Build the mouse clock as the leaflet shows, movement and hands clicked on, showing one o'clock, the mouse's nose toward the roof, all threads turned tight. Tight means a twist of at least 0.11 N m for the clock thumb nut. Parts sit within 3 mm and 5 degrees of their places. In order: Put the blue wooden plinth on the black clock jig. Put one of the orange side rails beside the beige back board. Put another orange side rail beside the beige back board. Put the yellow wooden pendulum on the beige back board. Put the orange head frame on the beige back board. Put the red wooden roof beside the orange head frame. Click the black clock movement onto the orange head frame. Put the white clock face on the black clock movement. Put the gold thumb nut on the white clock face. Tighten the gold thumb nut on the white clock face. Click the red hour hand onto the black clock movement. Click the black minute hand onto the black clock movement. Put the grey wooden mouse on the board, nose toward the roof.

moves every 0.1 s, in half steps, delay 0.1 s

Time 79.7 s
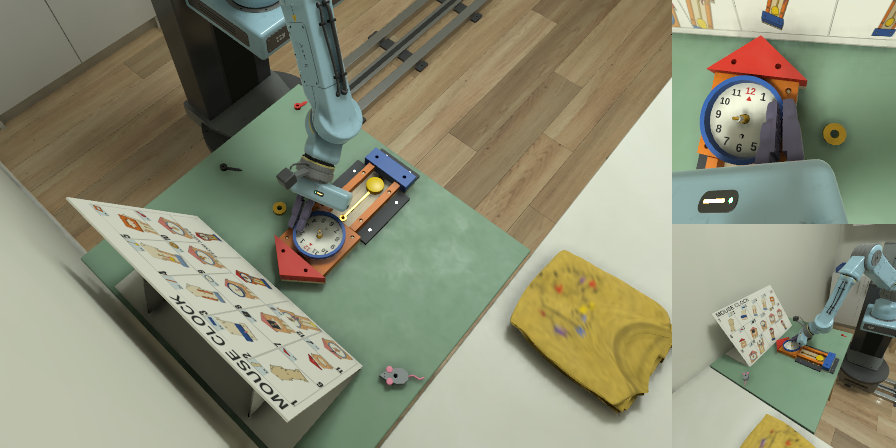C563 R484707350466563430409496540004e479610434

hold
R498502501502500500524
R495500503
hold
hold
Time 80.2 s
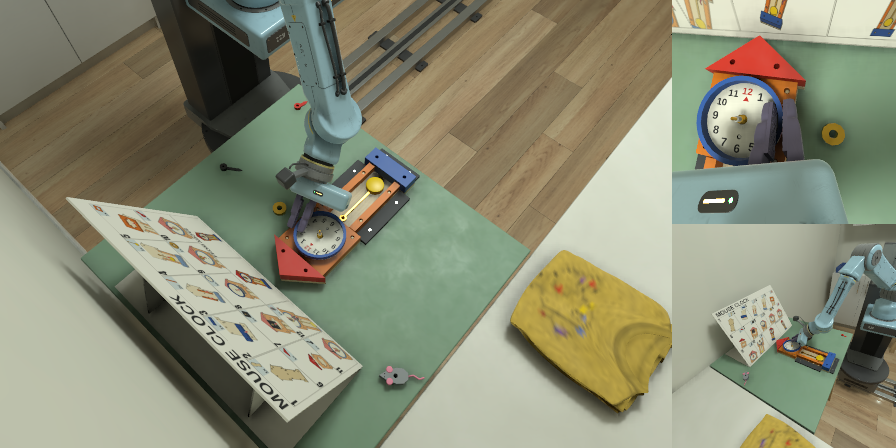C563 R483706351466564431409496540014e479610434

hold
hold
hold
hold
R500476500
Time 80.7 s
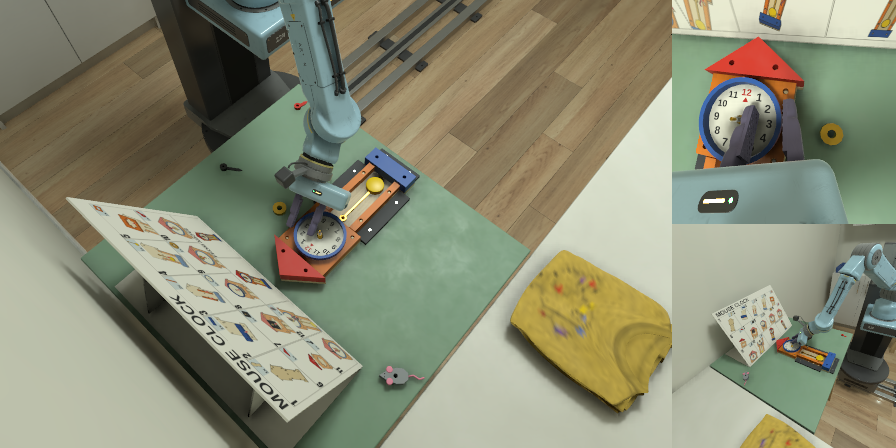C563 R483706351466564431409496541030e479610434

R503454505502502500500e487468517
R517448533509510496500
R532464563519520490500
R544480587524526485500
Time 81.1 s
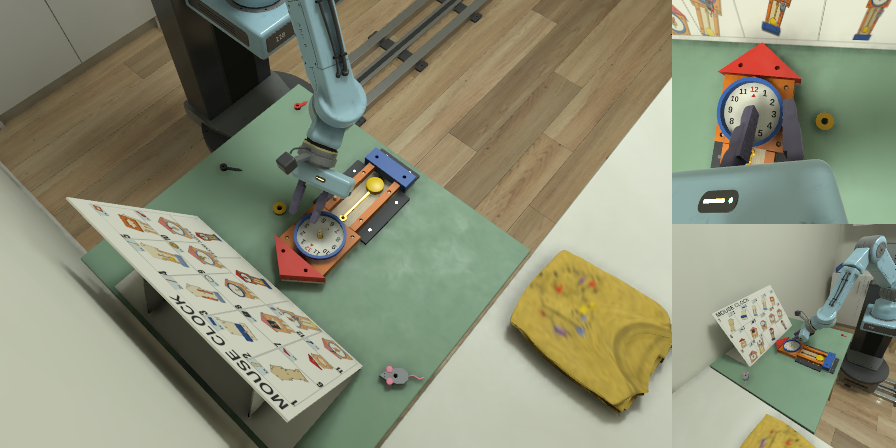C563 R485698355464567435411496545030e477604437

R552492599528532480500
R553502602528532478500e495478519
R557504603526534478500e492482515
R555506602524534477500
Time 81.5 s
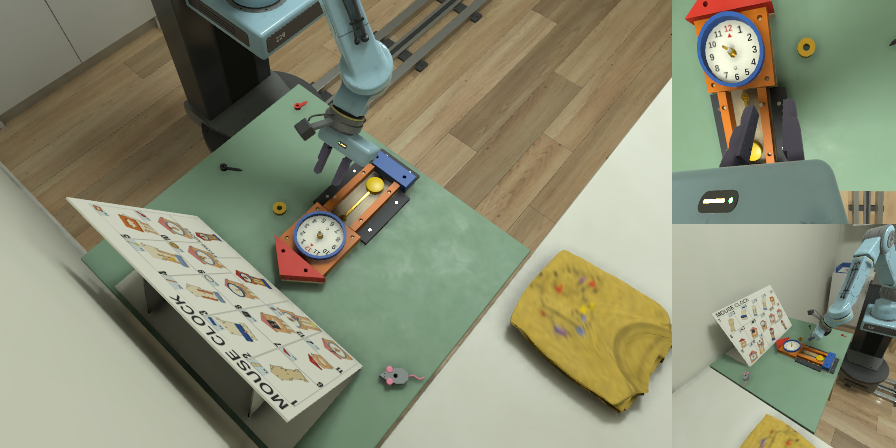C563 R497696376464583458422498563030e478597444

R557508603525532475500
R557510603523532473500
R558512601521534472500
R558514599517534471500
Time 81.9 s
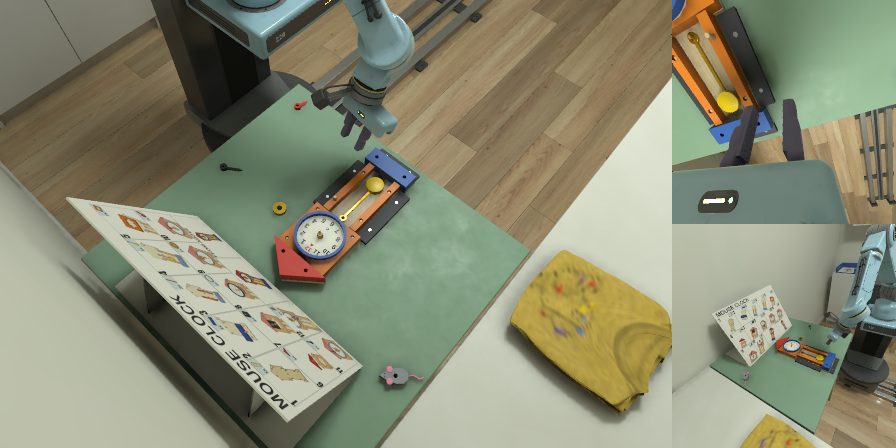C563 R509698398473594481439499580030e477593447

R558516597515534471500
R557518594515532471500e489494501
R553522587513530472500e490498500
R539526567510524478500
